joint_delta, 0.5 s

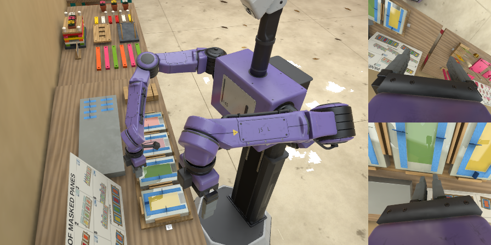R joints 93 25 69 86 -62 -82 82, 529 -84 50, 1 1 -100, -4 100 1, 18. L joints 155 35 30 76 -2 -117 54, 520 334 424, 0 0 -100, 0 100 0, 94. Torso joints 806. Base. Camera 765 673 1054, -38 -63 -68, -87 49 2

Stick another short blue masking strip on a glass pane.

R496727502607459487200500 L500501500501499501500500 B500500500
